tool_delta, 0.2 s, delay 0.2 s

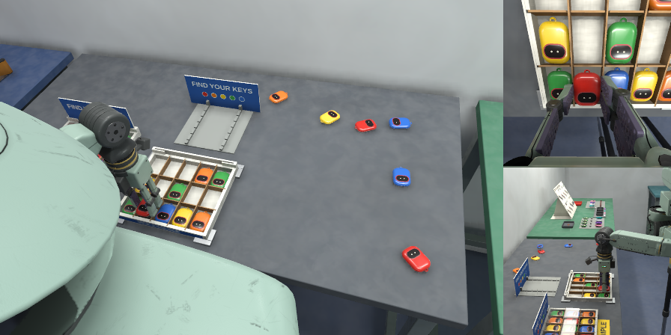R -312 695 514, 0 100 0, 95 0 -31, 39. Base. Camera 736, -7 75 65, 100 9 0

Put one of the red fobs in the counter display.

R501500502500500500494 B500500500
